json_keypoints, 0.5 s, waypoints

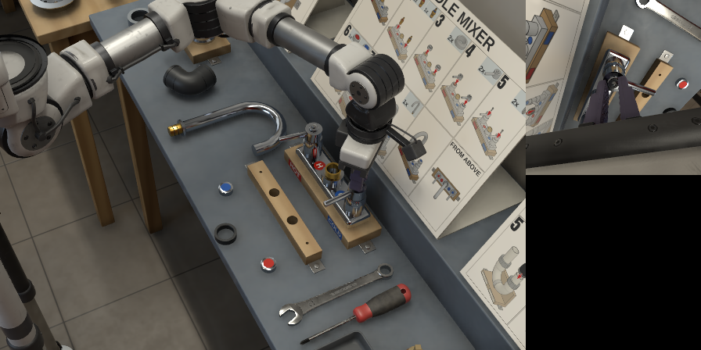R 717 -255 130, 0 1 -100, -79 -62 0, 15. Base. Camera 214 -896 1108, 29 57 -77, 90 -45 0
{"arm": {"points": [717.1, -255.3, 250.0, 730.3, -244.1, 130.0, 703.0, -265.4, 130.0]}, "base": [0.0, 0.0, 0.000]}

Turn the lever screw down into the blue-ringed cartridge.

{"arm": {"points": [715.1, -255.4, 250.3, 712.3, -238.0, 130.3, 718.4, -272.1, 130.2]}, "base": [-0.7, 0.1, 0.000]}
